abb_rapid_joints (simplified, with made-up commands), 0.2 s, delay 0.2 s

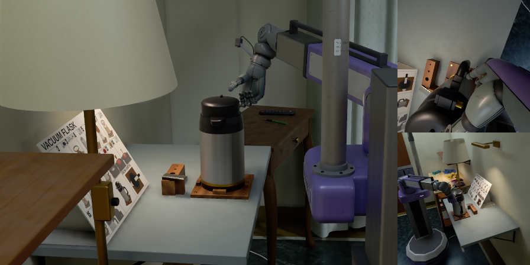R joints -26 96 148 29 -98 57, 535 396 248, -70 55 -46, 52 -5 -86, 65, tips 17 -10 122, 16 103 119, 7 36 86, -8 31 78, -18 32 70. Torso joints 706. Base. Camera -1295 340 694, 96 9 -28, 8 -100 -4
MoveAbsJ [-26.3,96.0,148.5,28.7,-97.7,57.3], v10, fine, tool0;
g_MoveTo 65.0;
Set_thumb [16.6,-10.4,122.3];
Set_index [15.8,103.1,118.7];
Set_middle [6.7,36.1,86.2];
Set_ring [-8.5,31.3,78.5];
Set_little [-18.1,32.2,70.4];
Set_torso [706.1];
Set_base [0.0,0.0,0.0];

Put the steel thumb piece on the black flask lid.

MoveAbsJ [-30.5,100.2,159.5,20.7,-97.3,60.0], v300, fine, tool0;
g_MoveTo 46.4;
Set_thumb [15.1,3.7,122.5];
Set_index [15.1,90.4,122.5];
Set_middle [6.7,36.1,86.3];
Set_ring [-8.5,31.2,78.0];
Set_little [-17.8,32.6,70.3];
